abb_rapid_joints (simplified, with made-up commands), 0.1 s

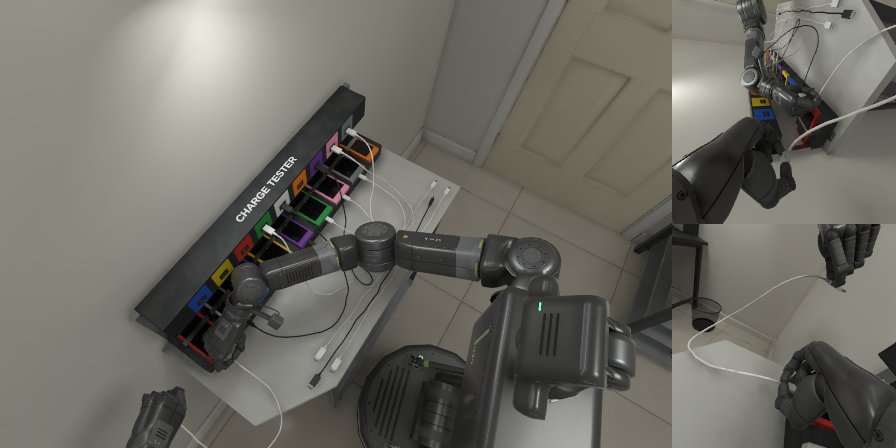R joints 72 2 -62 51 89 -57 -34, 582 120 52, -6 23 -97, 35 92 20, 0, tips 17 39 107, 19 53 109, 6 45 63, -10 43 56, -22 42 51. L joints 91 50 -79 70 126 -59 -110, 637 257 200, 69 -17 -71, 24 97 0, 5, tips 18 -33 106, 18 -60 108, 7 -45 62, -10 -43 55, -22 -42 50. Torso joints 278. Base. Camera 280 191 1049, 17 -44 -88, -94 -34 -1
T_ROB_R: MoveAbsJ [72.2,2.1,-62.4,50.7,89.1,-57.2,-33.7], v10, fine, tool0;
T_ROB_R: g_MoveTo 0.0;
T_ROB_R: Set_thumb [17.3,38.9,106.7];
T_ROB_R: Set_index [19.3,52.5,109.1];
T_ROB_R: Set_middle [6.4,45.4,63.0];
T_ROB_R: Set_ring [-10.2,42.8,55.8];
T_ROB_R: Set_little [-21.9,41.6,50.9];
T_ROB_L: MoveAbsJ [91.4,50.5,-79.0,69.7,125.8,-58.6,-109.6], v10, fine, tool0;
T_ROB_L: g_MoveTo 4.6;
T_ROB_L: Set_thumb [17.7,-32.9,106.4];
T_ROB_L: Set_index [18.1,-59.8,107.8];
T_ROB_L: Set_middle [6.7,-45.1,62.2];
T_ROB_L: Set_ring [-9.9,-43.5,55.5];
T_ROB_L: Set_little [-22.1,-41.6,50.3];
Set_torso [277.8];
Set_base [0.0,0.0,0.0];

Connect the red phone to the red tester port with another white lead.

T_ROB_R: MoveAbsJ [72.8,1.6,-61.6,48.2,89.7,-57.7,-35.5], v100, fine, tool0;
T_ROB_R: Set_thumb [22.3,65.9,85.7];
T_ROB_R: Set_index [25.3,27.6,86.1];
T_ROB_R: Set_middle [6.4,45.4,63.1];
T_ROB_R: Set_ring [-10.3,42.9,55.3];
T_ROB_R: Set_little [-21.2,40.9,51.8];
T_ROB_L: MoveAbsJ [91.4,50.3,-79.0,69.5,125.8,-58.6,-109.6], v10, fine, tool0;
T_ROB_L: g_MoveTo 0.0;
T_ROB_L: Set_thumb [18.1,-37.4,104.1];
T_ROB_L: Set_index [19.0,-54.0,104.9];
T_ROB_L: Set_middle [6.7,-45.1,62.1];
T_ROB_L: Set_ring [-10.0,-43.7,55.3];
T_ROB_L: Set_little [-21.7,-41.7,50.2];
Set_base [0.1,-0.1,0.0];
